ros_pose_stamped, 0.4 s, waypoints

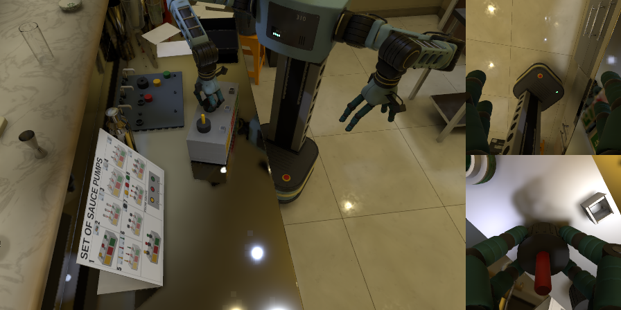R 451 -151 155, 0 0 -100, 26 97 0, 30, tips 19 -23 130, 19 23 130, -19 23 130, -19 -23 130. L 422 380 337, -1 0 -100, 73 -69 0, 112, tips 19 66 131, 19 -66 131, -19 -66 131, -19 66 131. Base. Camera 1162 379 1000, -52 -31 -80, -51 86 0
right_pose: {position: {x: 0.4514, y: -0.1512, z: 0.1554}, orientation: {x: -0.131, y: -0.991, z: -0.002, w: 0.003}}
right_gripper: {position: 0.0298}
right_thumb: {thumb_x: 0.0193, thumb_y: -0.0227, thumb_z: 0.1297}
right_index: {index_x: 0.0186, index_y: 0.0232, index_z: 0.1304}
right_middle: {middle_x: -0.0186, middle_y: 0.0225, middle_z: 0.1302}
right_ring: {ring_x: -0.0186, ring_y: -0.0234, ring_z: 0.1303}
left_pose: {position: {x: 0.4224, y: 0.3802, z: 0.3371}, orientation: {x: 0.919, y: 0.395, z: -0.003, w: 0.000}}
left_gripper: {position: 0.1117}
left_thumb: {thumb_x: 0.0186, thumb_y: 0.0661, thumb_z: 0.1310}
left_index: {index_x: 0.0186, index_y: -0.0661, index_z: 0.1311}
left_middle: {middle_x: -0.0186, middle_y: -0.0661, middle_z: 0.1310}
left_ring: {ring_x: -0.0186, ring_y: 0.0661, ring_z: 0.1310}
base: {forward: 0.0000, left: 0.0000, turn_left: 0.000}

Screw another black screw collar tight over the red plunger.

right_pose: {position: {x: 0.4510, y: -0.1513, z: 0.1560}, orientation: {x: -0.122, y: -0.992, z: -0.002, w: 0.004}}
right_gripper: {position: 0.0175}
right_thumb: {thumb_x: 0.0189, thumb_y: -0.0242, thumb_z: 0.1299}
right_index: {index_x: 0.0186, index_y: 0.0247, index_z: 0.1307}
right_middle: {middle_x: -0.0186, middle_y: 0.0241, middle_z: 0.1303}
right_ring: {ring_x: -0.0186, ring_y: -0.0247, ring_z: 0.1305}
left_pose: {position: {x: 0.4223, y: 0.3796, z: 0.3374}, orientation: {x: 0.919, y: 0.395, z: -0.003, w: 0.000}}
base: {forward: 0.0000, left: -0.0002, turn_left: 0.000}
